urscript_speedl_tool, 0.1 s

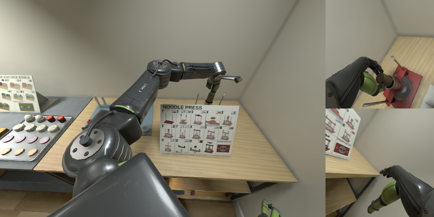R 353 575 27, 46 81 36, 64 -58 50, 96, tips 15 -12 123, 21 106 124, 4 106 125, -13 107 122, -28 104 102. L 321 413 585, 0 100 1, -50 0 -87, 29, tips 15 -24 124, 24 -68 125, 6 -68 125, -10 -42 59, -21 -40 54. Base. Head 51 43. Camera 646, 0 68 74, 100 0 0

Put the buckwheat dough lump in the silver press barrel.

speedl(in_tool([0.000, 0.000, 0.000, 0.00, 0.00, 0.00]), a=5) # right
rq_move(0) # right
set_thumb([0.000, 0.000, 0.000]) # right
set_index([0.000, 0.000, 0.000]) # right
set_middle([0.000, 0.000, 0.000]) # right
set_ring([0.000, 0.000, 0.000]) # right
set_little([0.000, 0.000, 0.000]) # right
speedl(in_tool([-0.001, 0.000, 0.023, 0.00, 0.00, 0.00]), a=5) # left
rq_move(217) # left
set_thumb([0.000, 0.000, 0.000]) # left
set_index([0.000, 0.000, 0.000]) # left
set_middle([0.000, 0.000, 0.000]) # left
set_ring([0.000, 0.000, 0.000]) # left
set_little([0.000, 0.000, 0.000]) # left
set_base([0.000, 0.000, 0.00])
set_head([0.00, 0.00])
